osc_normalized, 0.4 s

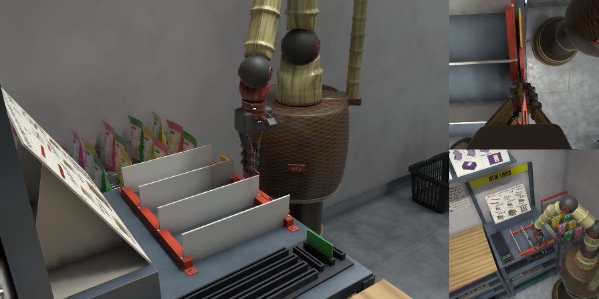R 433 -129 76, -7 -5 -100, -65 76 0, 3. Base. Camera 1493 -22 600, -90 -15 -40, -15 99 -3

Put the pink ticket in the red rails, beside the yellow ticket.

[0.000, 0.003, -0.038, 0.000, 0.000, 0.000, 1.00, 0.000, 0.000, 0.000]
